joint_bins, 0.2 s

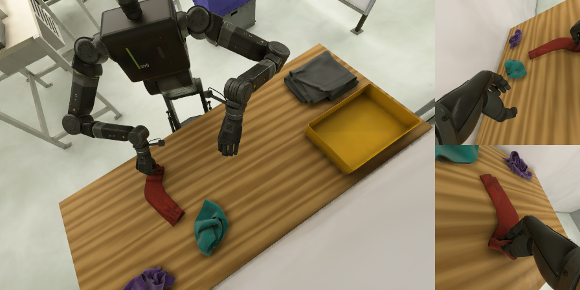R joints 41 40 -73 113 17 -88 89, 408 -157 840, -6 2 -100, 94 -33 -6, 0, tips 16 39 125, 21 52 126, 4 49 126, -13 47 122, -28 49 109. L joints 53 56 -41 114 68 -77 14, 464 228 1068, 0 0 -100, -85 53 0, 45, tips 15 -17 125, 21 -77 125, 4 -77 125, -13 -76 121, -27 -79 109. Torso joints 374. Base. Camera 793 225 1786, -42 -5 -91, 18 97 -14

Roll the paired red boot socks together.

134 127 138 117 160 130 113 2 128 128 128 128 128 128 128 128 128 128 128 128 128 128 128 128 128 128 128 128 128 128 118 128 128 128 128 128 128 128 128 128 128 128 128 128 128 128 128 128 128 128
